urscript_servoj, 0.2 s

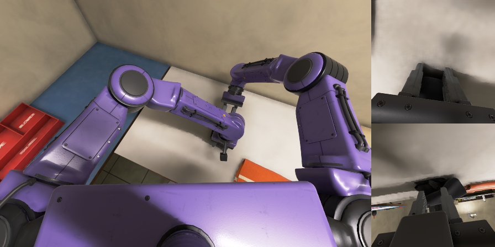R joints 98 13 19 61 27 -105 56, 445 -199 828, -72 25 -64, -33 -94 0, 30. L joints 95 -20 57 82 -61 -66 91, 323 -160 796, 0 0 -100, 42 91 0, 39. Torso joints 766. Base. Camera 114 -2 1460, 44 -1 -90, -2 -100 0
servoj([1.7162, 0.2218, 0.3372, 1.0707, 0.4646, -1.8290, 0.9694]) # right
rq_move(173) # right
servoj([1.6535, -0.3551, 0.9900, 1.4368, -1.0695, -1.1540, 1.5874]) # left
rq_move(150) # left
set_torso([0.766])
set_base([0.000, 0.000, 0.0000])

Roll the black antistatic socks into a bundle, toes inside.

servoj([1.6413, 0.2143, 0.3520, 1.0231, 0.5037, -1.8797, 0.9807]) # right
servoj([1.6521, -0.3554, 0.9898, 1.4346, -1.0686, -1.1547, 1.5858]) # left
set_base([0.000, 0.000, -0.0002])
